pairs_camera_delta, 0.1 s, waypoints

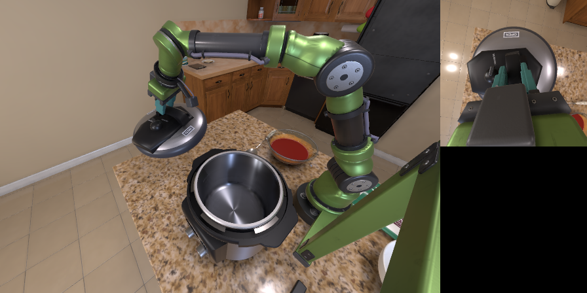R -181 -133 483, -39 34 86, 49 -71 51, 32. Camera 552, 0 -74 -68

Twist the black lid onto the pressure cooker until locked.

position x=+20 y=-17 z=-56 rotation rx=-0.2 ry=-12.9 rz=-11.0 grip=-32
